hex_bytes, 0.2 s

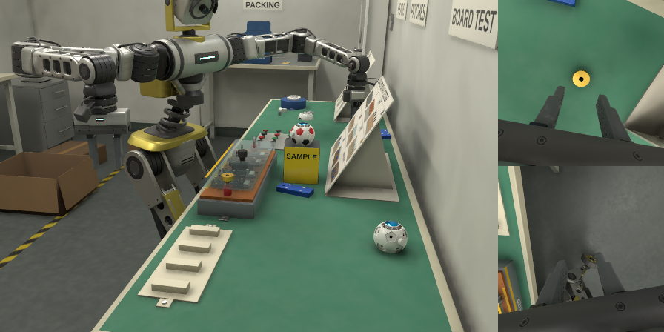R -319 344 992, 0 100 0, -100 0 -8, 40. L 385 417 1667, -1 100 -1, -8 -1 -100, 46. Base. Camera 1291, 0 33 94, 100 0 0

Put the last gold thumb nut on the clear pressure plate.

800800800800800800A2F8557B48AC800800800950800800800
